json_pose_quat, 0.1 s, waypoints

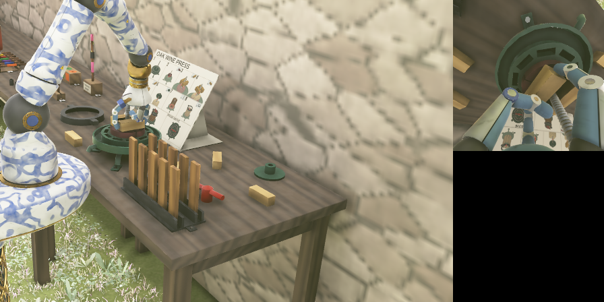R 457 168 122, 1 13 -99, 1 99 13, 75, tips 0 28 103, 48 27 146, -47 27 146. Base. Camera -350 -1331 764, 58 72 -39, 80 -60 8
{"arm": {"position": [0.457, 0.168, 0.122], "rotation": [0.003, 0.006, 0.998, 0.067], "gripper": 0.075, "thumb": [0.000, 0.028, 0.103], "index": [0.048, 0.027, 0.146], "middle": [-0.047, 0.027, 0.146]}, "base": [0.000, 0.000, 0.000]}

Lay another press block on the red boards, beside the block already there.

{"arm": {"position": [0.458, 0.170, 0.118], "rotation": [0.000, 0.007, 0.998, 0.069], "gripper": 0.060, "index": [0.023, 0.023, 0.144], "middle": [-0.022, 0.023, 0.144]}, "base": [0.000, 0.001, 0.000]}
